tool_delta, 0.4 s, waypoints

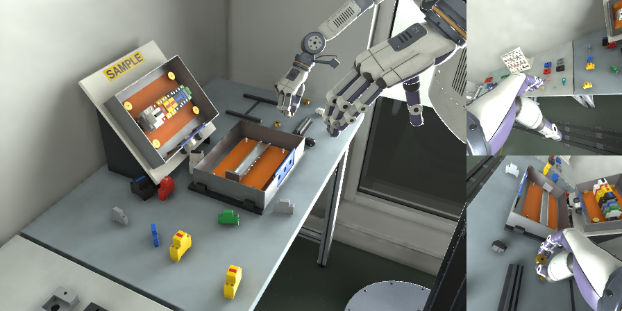R 186 751 1284, 0 100 1, -72 1 -69, 17, tips 15 31 124, 24 64 125, 6 63 125, -10 42 56, -22 42 51. L 192 323 532, 0 100 0, 100 0 3, 96, tips 15 12 123, 21 -106 124, 4 -106 125, -13 -107 122, -28 -104 102. Base. Camera 837, 0 59 81, 100 0 0

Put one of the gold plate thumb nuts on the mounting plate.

R540560484500500522485t501510497i499494498m500496498r500500500l500500500 L500500500
